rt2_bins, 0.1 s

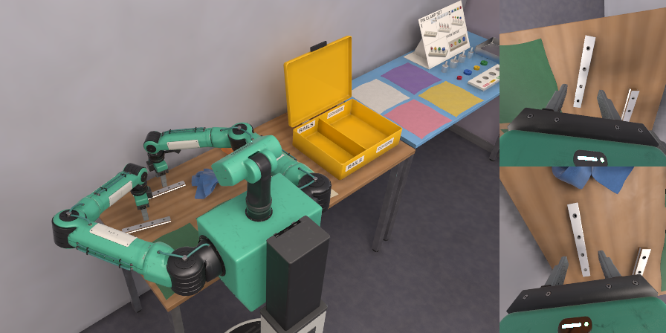R 743 -3 88, 0 -1 -100, -99 14 0, 60. L 614 148 96, 1 -1 -100, 95 -30 1, 60. Base. Camera -689 591 1519, 59 -44 -67, -61 -79 -1

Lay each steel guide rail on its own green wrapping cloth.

0 128 128 124 128 128 128 116 128 129 124 128 128 128 116 128 128 128
